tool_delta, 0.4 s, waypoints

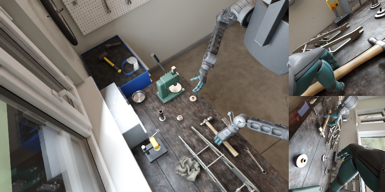R 158 1077 727, -76 64 -13, 10 -7 -99, 96, tips 15 -12 123, 21 106 124, 4 106 125, -13 107 122. L 288 1228 365, -1 100 0, 86 1 51, 50, tips 14 -13 124, 21 -77 125, 4 -78 125, -12 -80 122. Base. Camera 1243, -17 83 53, 98 20 0

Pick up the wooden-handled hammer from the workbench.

R500499500i500500500r500500500 L500503502500499500489t501494501i500506500m500504501r500505500 B500500500
